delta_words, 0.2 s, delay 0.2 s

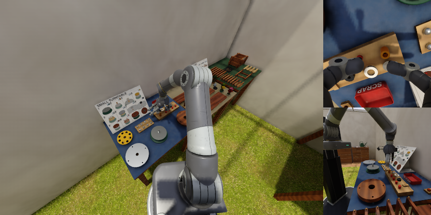R 10 783 645, 0 100 -1, -97 0 -23, 35, tips 0 -33 160, 30 123 158, 0 25 159, -30 123 158. Base. Camera 1703, 0 75 66, 100 0 0

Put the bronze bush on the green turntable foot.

R left 19 down 40 away 8 ccw 1 open 1t500502498i500501498m500503501r500501498 B500500500
